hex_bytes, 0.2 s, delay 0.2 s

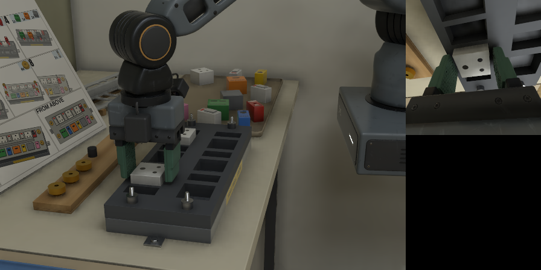R -81 323 731, 1 100 0, 97 -1 -23, 55. Base. Camera 381, 0 35 94, 100 1 0

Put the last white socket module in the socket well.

8427FB716800800800683800800800
